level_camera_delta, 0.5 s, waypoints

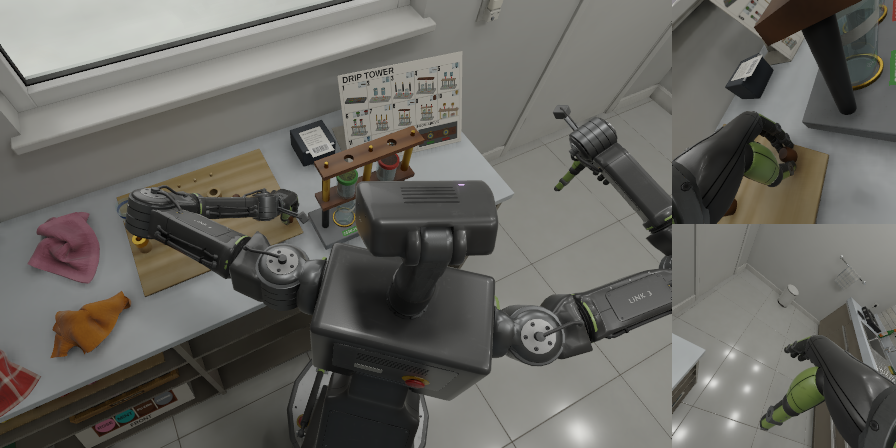R 603 806 628, -1 100 0, 93 1 37, 96, tips 15 -12 123, 21 106 124, 4 106 125, -13 107 122, -28 104 102. L -112 1116 709, 0 100 0, -32 0 -95, 16, tips 15 -29 124, 24 -60 125, 6 -60 125, -10 -42 57, -22 -41 51. Base. Camera 1941, 2 85 52, 100 -3 0

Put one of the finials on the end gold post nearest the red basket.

R500500500 L505430501500499500485t501490498i499506498m500504499r500499499l500499499 B500500500
